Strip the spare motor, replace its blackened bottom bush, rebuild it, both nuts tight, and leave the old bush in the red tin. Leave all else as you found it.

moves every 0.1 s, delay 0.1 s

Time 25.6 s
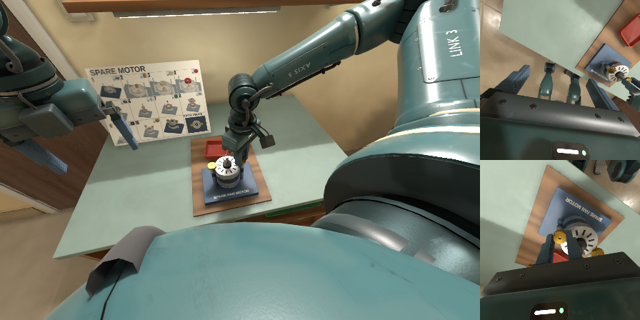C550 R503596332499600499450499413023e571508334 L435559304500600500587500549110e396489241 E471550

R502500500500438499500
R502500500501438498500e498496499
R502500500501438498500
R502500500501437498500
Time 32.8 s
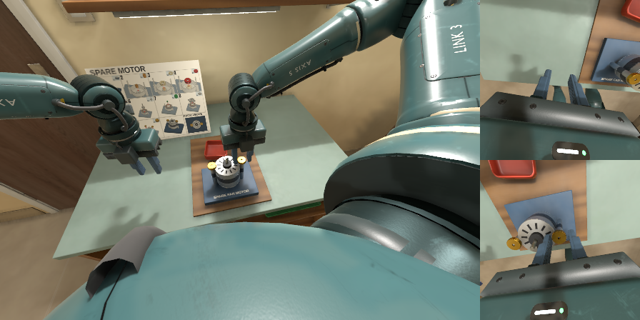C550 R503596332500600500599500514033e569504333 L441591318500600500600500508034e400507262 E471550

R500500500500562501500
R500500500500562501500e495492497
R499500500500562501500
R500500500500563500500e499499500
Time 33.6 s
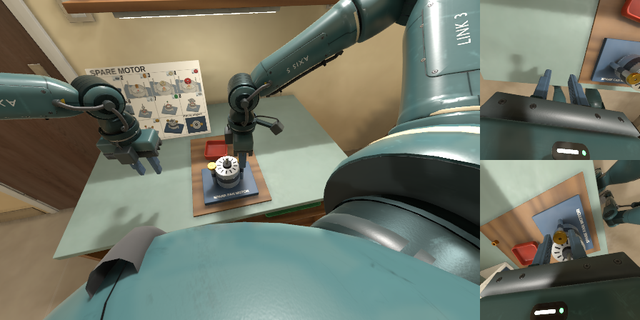C550 R503596332500600499491499400033e566500332 L441591318500600500600500508034e400507262 E471550

R500500500500563500500
R500500500500562500500e500501500
R500500500501562501500e502502500
R500500500500563501500e501500500
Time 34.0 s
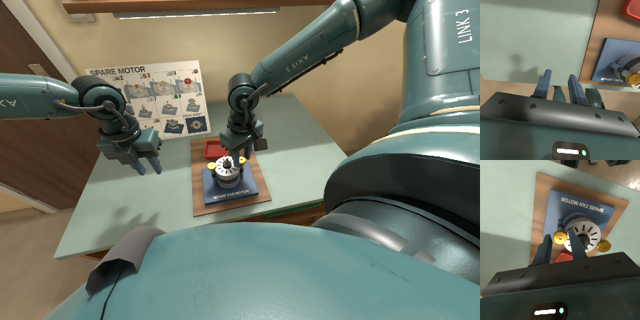C550 R503596332500600499417500444033e566500332 L441591318500600500600500508034e400507262 E471550

R500500500500563501500e501501501
R500500500500563500500e500501500
R500501500500562500500
R500500500500562501500e500500500
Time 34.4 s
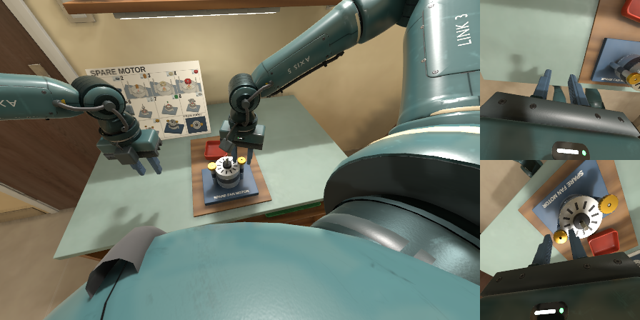C550 R503596332500600500405500531033e567501332 L441591318500600500600500508034e400507262 E471550

R500499500500554501484e503503501
R501500500500513500500
R500500500500467499500
R500500499500442499500e506510504
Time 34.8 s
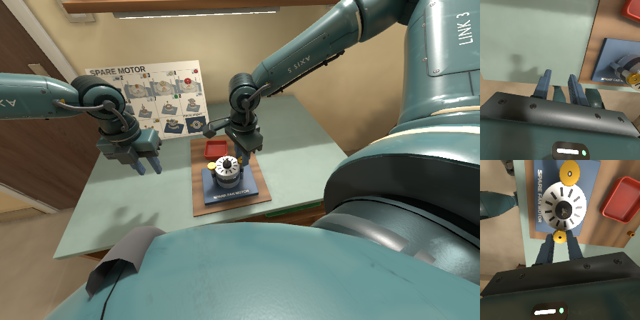C550 R503596332499600500441499581024e567500332 L441591318500600500600500508034e400507262 E471550

R500500499500437499500
R500500499500437499492
R501500499500437499500e505510503
R501500499500437499500
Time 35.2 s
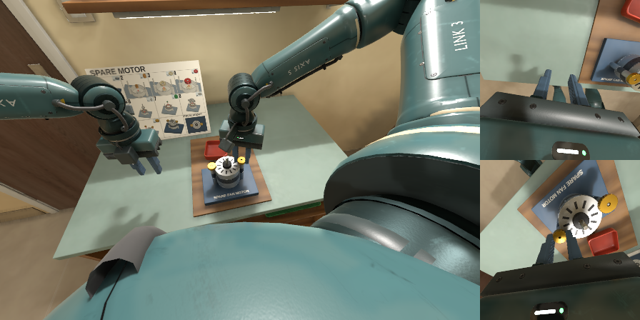C550 R503596332499600500400499509023e569504333 L441591318500600500600500508034e400507262 E471550

R501500499500437498500
R502500499500437498500e503507502
R502500499500436498500
R502500499500437498500e503507502
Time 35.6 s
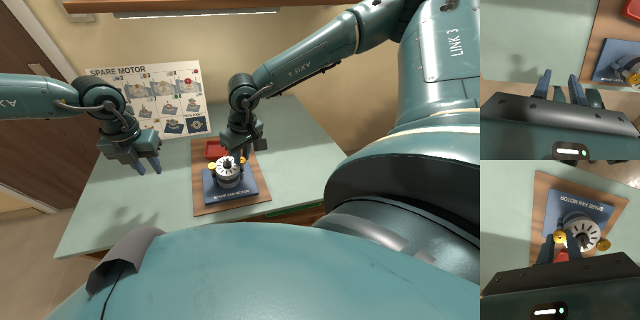C550 R502596332499600500423500436023e570507334 L441591318500600500600500508034e400507262 E471550

R502500499500437498500
R502500500500437498500e498497500
R502500500500437499500
R503500500501436499500
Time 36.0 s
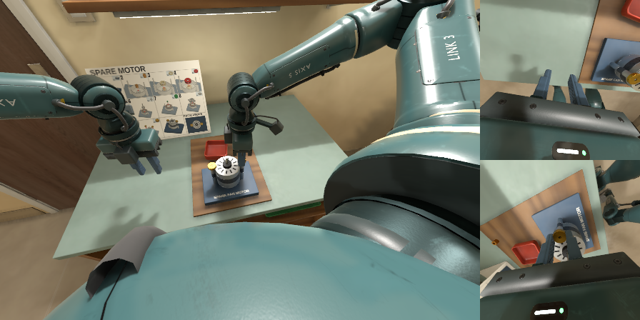C550 R502596332499600499513500401023e571509335 L441591318500600500600500508034e400507262 E471550

R502500501501437499500
R502500501501437498500e498496499
R502500501501437498500
R502500501501437498500
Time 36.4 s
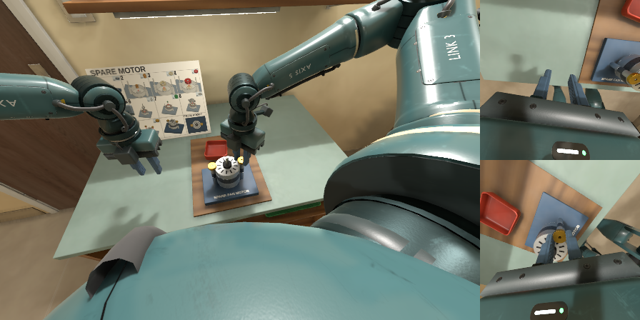C550 R502596332499600500586500449023e571508335 L441591318500600500600500508034e400507262 E471550

R502500501501437499500
R501500501500437499500
R501500501501437498500e498497500
R501500501501437499500
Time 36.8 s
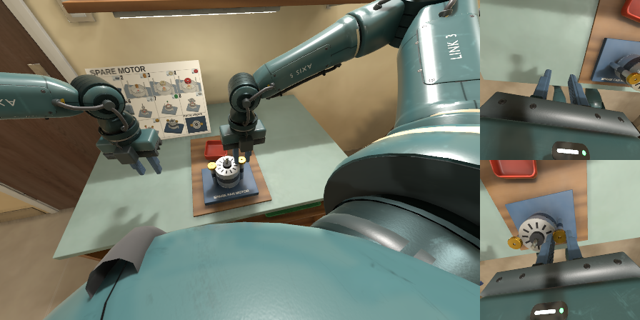C550 R503596332499600500593501536023e571509335 L441591318500600500600500508034e400507262 E471550

R500499501501441499500
R500498501500463499500
R500496500500485499500
hold
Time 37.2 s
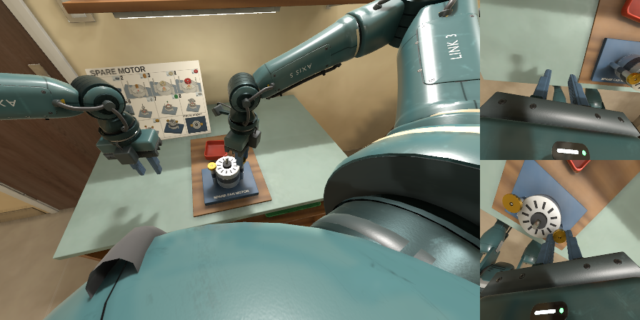C550 R503595332500600500542500591023e571508334 L441591318500600500600500508034e400507262 E471550

hold
hold
R501489500 L512500503500501500500
R505480499500501500500 L525500506500502500500e517497513
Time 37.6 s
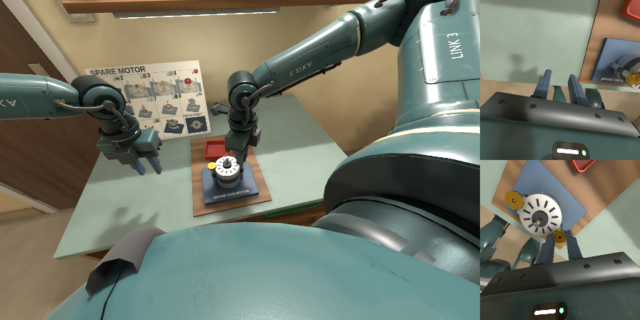C550 R503595332500600500540500592023e571508334 L441591318500600500600500508034e400507262 E471550

R515484497500503501500 L537500508500502500500
R527497495500504500500 L543499510500502500500
R536512494500506500500 L546500511500503500500
R541524494500506500500 L546500511500503500500
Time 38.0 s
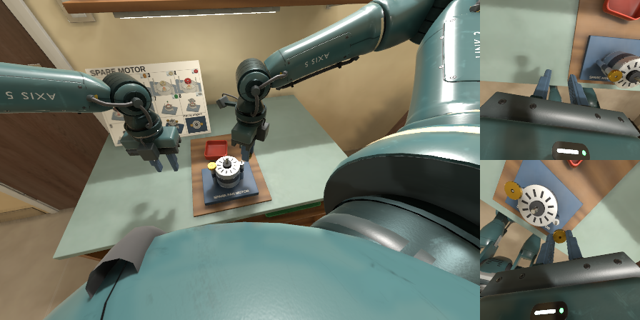C550 R509589331500600500543500590023e579507331 L455591321500600500600500505034e409507269 E471550

R541533493500506500500 L547500510500503500500e535503519
R538538493500506500500e530522487 L545500510501503500500e535503517
R535540493500506499500 L537500509501503500500e529504513
R531540494500505499500 L526500506e520505509
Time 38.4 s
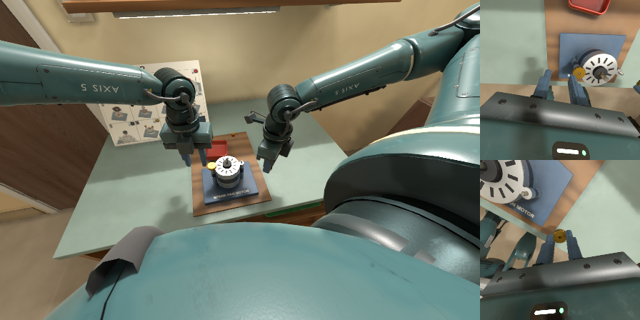C550 R525602328499600500551500586023e594517325 L474591325499600500600501501034e423508277 E471550

R521540496e505512499 L513500503e510502504
R510539498500501500500e484497512 L505500501
R503530500e476490516
R500520500e480492513
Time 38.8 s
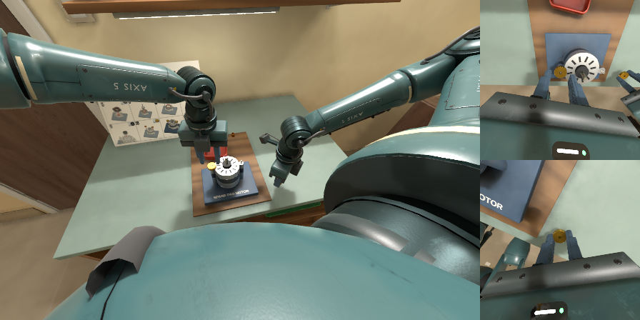C550 R534617326500600500555500584023e596522325 L481591327499600500600501499034e428510280 E471550

R500509500e488495507
hold
R500500500
hold
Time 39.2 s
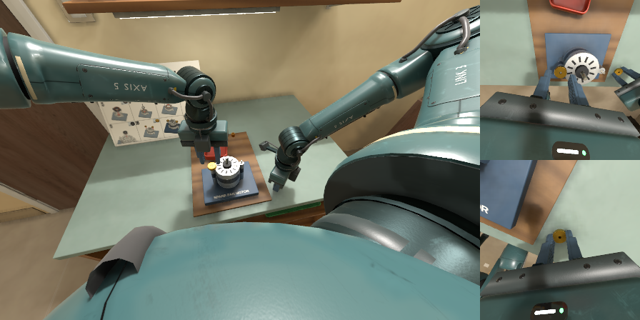C550 R535624326500600500555500584023e591519329 L481591327499600500600501499034e429510280 E471550

R500500500500500500511 L500500500500502500500
L500502500500510500500
L500505500500520500500
L501508499500528500500
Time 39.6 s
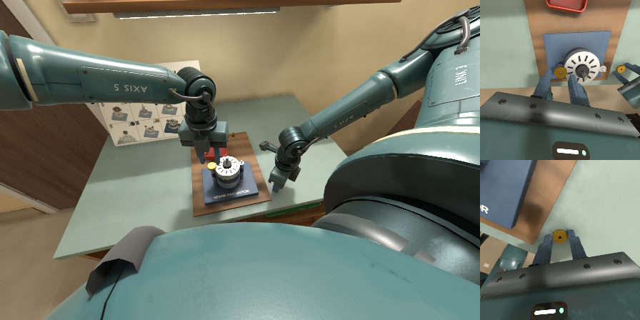C550 R535624326500600500555500584034e591519329 L481592327500600500599500490034e428510280 E471550

L501509500500530500500
L501511500500522500500
R500498500 L500513500500506500483
R500485501 L500510500500478500500e505498501
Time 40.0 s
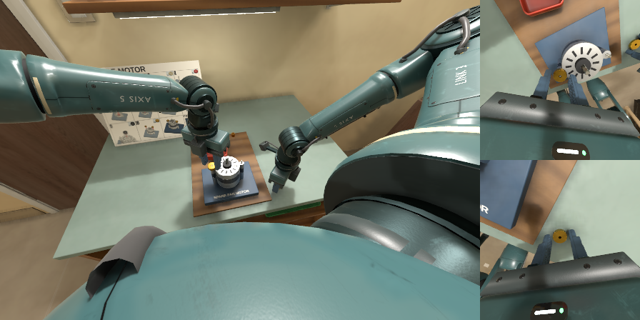C550 R535624326500600500555500584034e591519328 L482596327500600500590500457033e427515281 E471550

R501471501500502500500 L500503500500453500500e508490499
R502466504500513500500 L500500500500440500500
R504470506500526500540 L500500500500437500500
R505475508500539500540 L500500500500437500500e511486498
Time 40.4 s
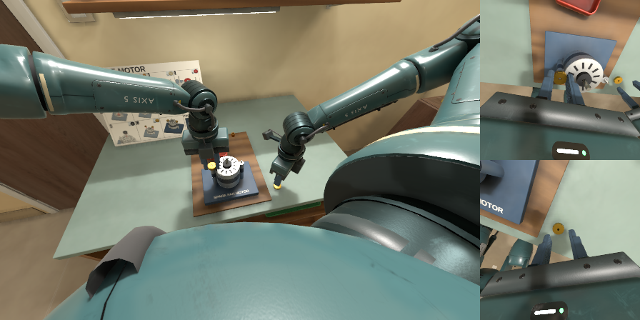C550 R535613327500600501565500576034e597516323 L481597327500600500598500521023e429512281 E471550

R505479509500548500540 L500500500500438500492e508489498
R506481510500552500540 L500500500500438500500e505494499
R506480511500552501540 L500500500500438500500e500500500
R507479511500552501535 L500500500500437500500
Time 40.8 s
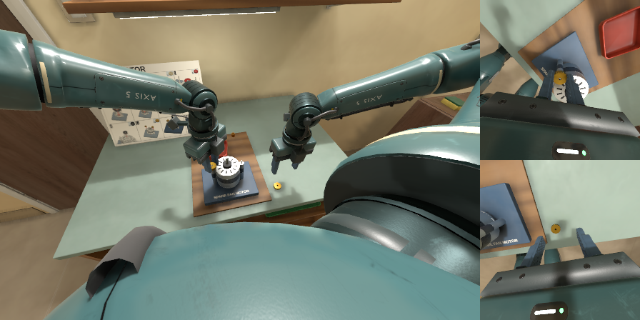C550 R538604331500600500598500518066e604518317 L481597327500600500544500590023e433509280 E471550

R506479512500553500500 L500500500500437500500e500500500
R507479512500553500500 L500500500500438500500
R506479511500552500500 L500500500500438500500e500500500
R507479511500552501500 L501500500500438500500e499501500
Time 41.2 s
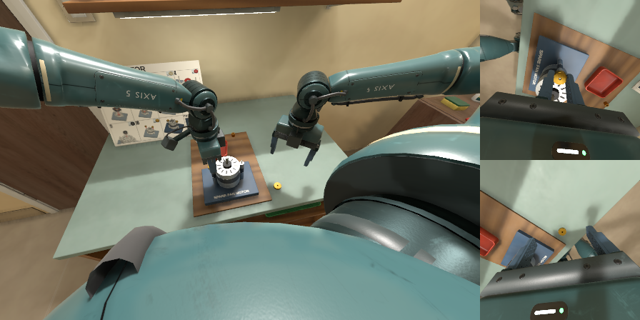C550 R540595336500600500584500445097e609521312 L482597327500600499457501590023e433508280 E471550

R506480511500551500500 L500500500500437500500e500500500
R505483509500543500500 L500500500500437500500e500500500
R504487507500532500500 L500500500500437500500
R502493504500518500500 L500500500500438500500e501499500
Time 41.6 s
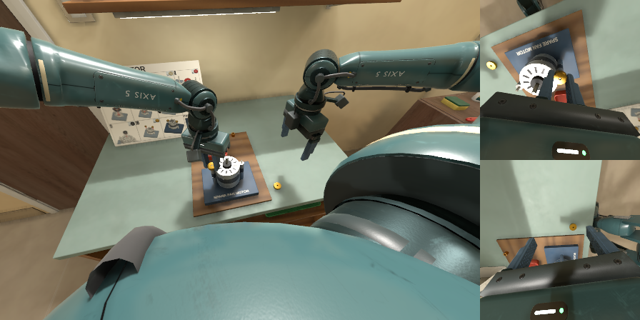C550 R543587340500600500532500405097e610522310 L481597327500600500402500522023e433508280 E471550

L500500500500438500500e500499500
L500500500500438500500e500500500
L500500500500438500500e499501500
L500499500500438500500e500500500
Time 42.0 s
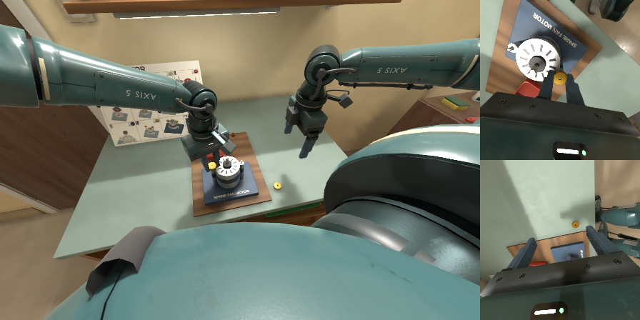C550 R543586341500600500521500402097e611521310 L481597327500600500422500438023e433507280 E471550

L500499500500438500500e501499500
L500499500500437500500
L500499500500445500510
L500500500500487500509e498502500
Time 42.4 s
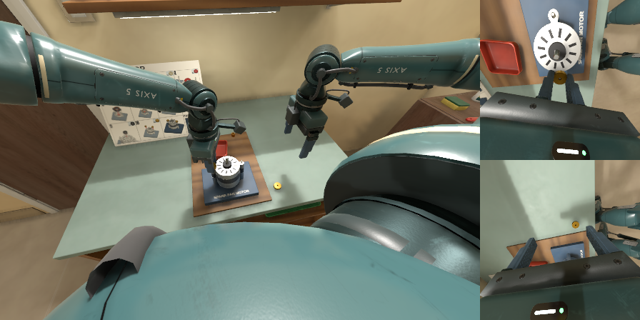C550 R543586341500600500522500402097e611521310 L481597327500600500499500400024e434506280 E471550

L500500500500533500500e483517503
L499501500500558500500
L499500500500562500500
L500500500500563501500
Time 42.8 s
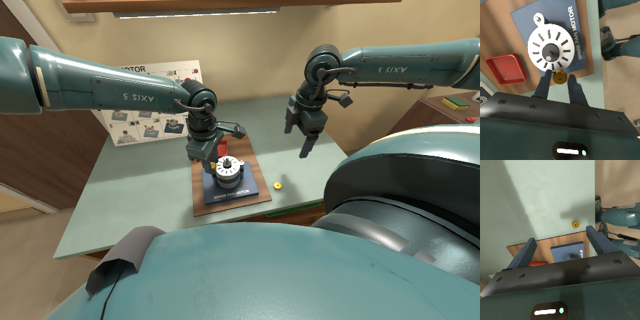C550 R543586341500600500522500402097e611521310 L481597327500600500456500410032e431510280 E471550

L500500500500562500500
L500501500500562500500
L500501500500563500500
L500500500500563500500
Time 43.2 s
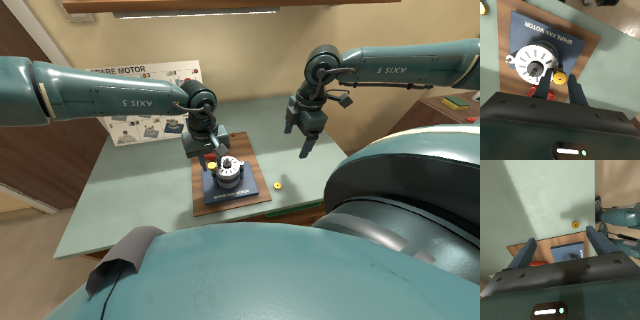C550 R543586341500600500522500402097e611521310 L482597327500600500402500479032e427516281 E471550

L500500500500562500500
L499500500500562500500
L500501500500562500500
L500500500500562500500
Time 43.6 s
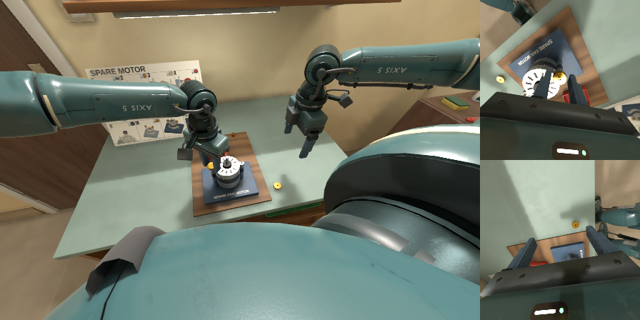C550 R543586341500600500522500402097e611521310 L481597327500600500416500554032e424521282 E471550

L500500500500562500500
L500500500500562500500e498504500
L500501500500562500500
L500500500499562500500
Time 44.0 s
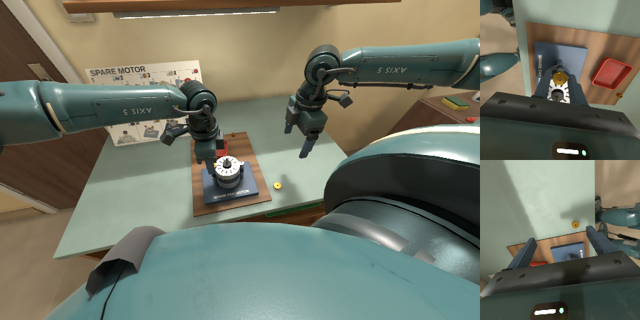C550 R543586341500600500522500402097e611521310 L481597327500600500501500600032e423524282 E471550

L500500500499562500500
L500500500500563500500
L500500500500563500500
L500501500500562500500
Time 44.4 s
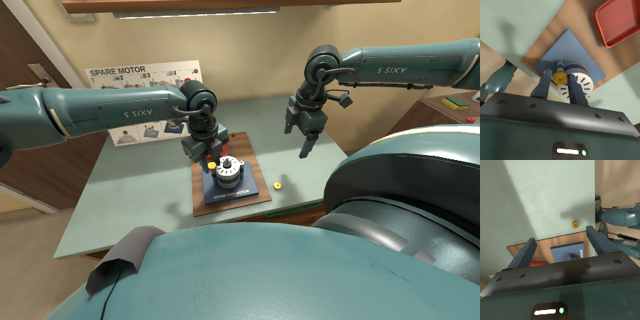C550 R543586341500600500522500402097e611521310 L482597327500600500579500561032e422527282 E471550

L500501500500562500500
L500500500500562500500
L500500500500555501485
L500500500500513500500
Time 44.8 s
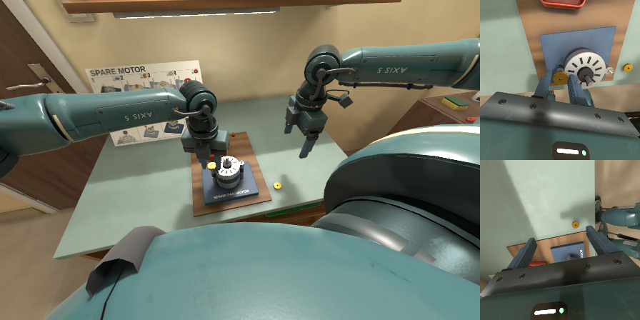C550 R543586341500600500522500402097e611521310 L482597327500600500599500487032e422530282 E471550

L500500500500467500500e502493500
L499500500500442500500
L499500500500438500500
L499500500500437500500
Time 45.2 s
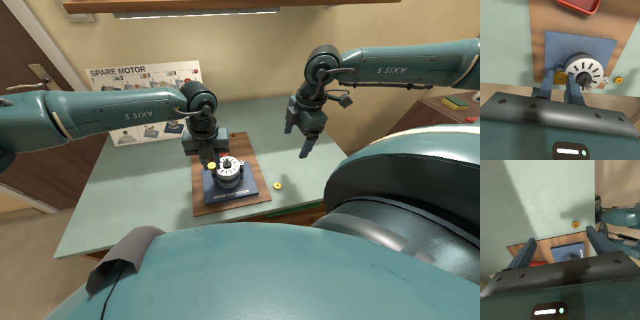C550 R543586341500600500522500402097e610521310 L482597327500600500598500521025e422528282 E471550

L499499500500436500490
L499499500500437500500
L499499500500437500500
L499499500500437500500
